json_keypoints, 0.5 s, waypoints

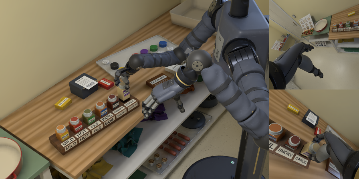R 563 -140 126, 0 0 -100, 69 -72 0, 42, tips 15 17 124, 24 74 125, 7 74 125, -10 42 56, -22 42 51. L 374 441 463, 0 0 -100, -100 0 0, 96, tips 15 12 123, 21 -106 124, 4 -106 125, -13 -107 122, -28 -104 102. Base. Camera 409 1328 1238, 5 -79 -61, -100 -1 -6
{"right": {"points": [563.1, -140.8, 245.8, 541.6, -118.0, 125.8, 584.4, -163.0, 125.7], "thumb": [14.7, 16.8, 124.4], "index": [24.2, 73.9, 125.4], "middle": [6.7, 73.9, 125.3], "ring": [-10.1, 42.2, 56.3], "little": [-21.9, 41.8, 51.0]}, "left": {"points": [374.2, 441.0, 582.8, 316.3, 440.9, 462.8, 432.3, 440.8, 462.8], "thumb": [15.0, 12.0, 123.1], "index": [21.1, -105.7, 124.2], "middle": [4.0, -106.2, 125.3], "ring": [-12.5, -106.9, 121.5], "little": [-28.1, -104.4, 102.2]}, "base": [0.0, 0.0, 0.000]}

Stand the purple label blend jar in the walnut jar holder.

{"right": {"points": [562.7, -141.1, 240.8, 546.4, -123.6, 120.8, 579.1, -158.0, 120.8], "thumb": [16.6, 46.8, 116.5], "index": [22.4, 59.1, 121.5], "middle": [6.0, 57.8, 120.3], "ring": [-10.1, 42.8, 55.7], "little": [-21.5, 41.8, 50.9]}, "left": {"points": [373.7, 440.4, 583.1, 315.7, 440.4, 463.1, 431.7, 440.2, 463.2]}}
